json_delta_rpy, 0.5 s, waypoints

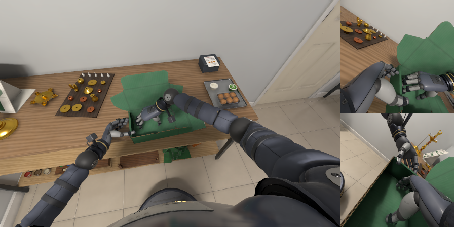R 504 32 820, 1 9 -100, -4 100 9, 83, tips 15 -5 124, 21 91 126, 4 95 125, -12 96 122, -28 94 107. L 483 127 874, 32 -88 -36, -93 -37 9, 73, tips 19 -2 125, 21 -88 127, 4 -93 126, -12 -94 122, -28 -95 107. Base. Head -10 55. Camera 116 -14 1461, 57 -10 -82, -17 -98 0

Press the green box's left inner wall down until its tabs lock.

{"right": {"position": {"x": -0.4, "y": -9.9, "z": 15.1}, "rotation": {"roll": 3.0, "pitch": 0.5, "yaw": -2.3}, "grip": 0.64, "thumb": {"thumb_x": -0.1, "thumb_y": 13.4, "thumb_z": 1.3}, "index": {"index_x": 0.0, "index_y": -6.6, "index_z": -0.1}, "middle": {"middle_x": 0.0, "middle_y": -10.2, "middle_z": 0.3}, "ring": {"ring_x": 0.0, "ring_y": -10.5, "ring_z": 0.1}, "little": {"little_x": 0.0, "little_y": -6.2, "little_z": 1.4}}, "left": {"position": {"x": -1.1, "y": 20.4, "z": 19.3}, "rotation": {"roll": 1.5, "pitch": 14.7, "yaw": -2.9}, "grip": 1.00, "thumb": {"thumb_x": -22.9, "thumb_y": 21.6, "thumb_z": -9.0}, "index": {"index_x": -0.1, "index_y": -19.0, "index_z": -2.3}, "middle": {"middle_x": 0.0, "middle_y": -12.7, "middle_z": -0.2}, "ring": {"ring_x": 0.0, "ring_y": -13.0, "ring_z": -0.1}, "little": {"little_x": 0.1, "little_y": -9.0, "little_z": -4.8}}, "base": {"forward": -0.1, "left": 0.0, "turn_left": 0.1}}
